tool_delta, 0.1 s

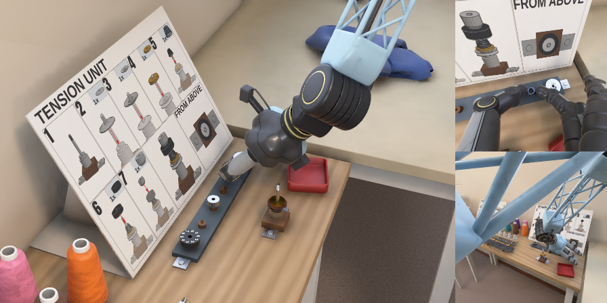R 28 740 1000, -52 76 39, 60 0 80, 18, tips 0 -21 176, 30 106 171, 0 20 178, -30 105 171. Camera 778, 1 58 82, 100 -2 0

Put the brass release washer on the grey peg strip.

R500500500500500500508t500496500i500512492m500504500r500512492
